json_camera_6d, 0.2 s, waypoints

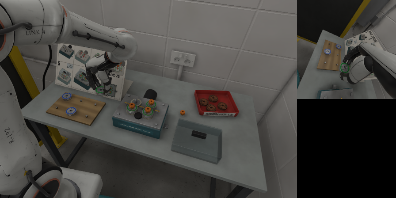R -216 -49 824, -6 71 70, -76 -48 43, 42, tips 22 33 177, 34 96 178, 9 96 178, -14 60 79, -31 60 72. Base. Camera 699, 4 -73 -68
{"arm": {"position": [-0.216, -0.049, 0.824], "rotation": [-0.644, 0.508, -0.573, -0.763, -0.481, 0.431], "gripper": 0.042, "thumb": [0.022, 0.033, 0.177], "index": [0.034, 0.096, 0.178], "middle": [0.009, 0.096, 0.178], "ring": [-0.014, 0.060, 0.079], "little": [-0.031, 0.060, 0.072]}, "base": [0.000, 0.000, 0.000]}

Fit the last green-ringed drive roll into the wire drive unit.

{"arm": {"position": [-0.146, -0.045, 0.825], "rotation": [-0.574, 0.543, -0.613, -0.817, -0.423, 0.391], "gripper": 0.027, "thumb": [0.023, 0.054, 0.172], "index": [0.033, 0.086, 0.176], "middle": [0.009, 0.084, 0.175], "ring": [-0.015, 0.061, 0.079], "little": [-0.030, 0.059, 0.073]}, "base": [0.000, 0.000, 0.000]}
